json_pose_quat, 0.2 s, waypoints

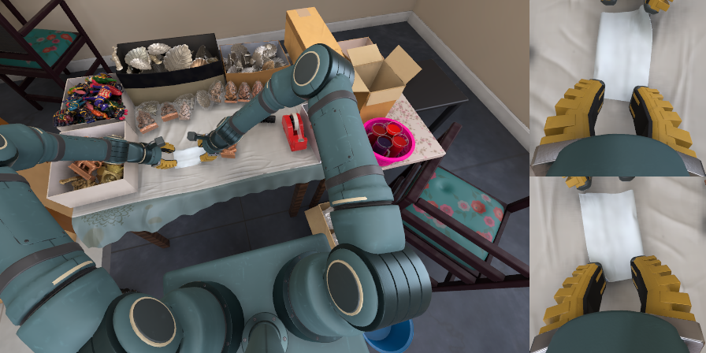R 598 82 44, 30 55 -78, 94 -3 34, 31. L 602 203 45, 27 -57 -78, -94 3 -34, 31. Camera 72 -16 759, 45 -11 -88, -24 -97 0
{"right": {"position": [0.598, 0.082, 0.044], "rotation": [0.083, -0.643, -0.690, -0.322], "gripper": 0.031}, "left": {"position": [0.602, 0.203, 0.045], "rotation": [0.091, 0.619, -0.712, 0.319], "gripper": 0.031}}

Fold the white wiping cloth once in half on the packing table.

{"right": {"position": [0.596, 0.078, 0.058], "rotation": [0.074, -0.648, -0.692, -0.308], "gripper": 0.029}, "left": {"position": [0.600, 0.207, 0.059], "rotation": [0.081, 0.625, -0.714, 0.304], "gripper": 0.029}}
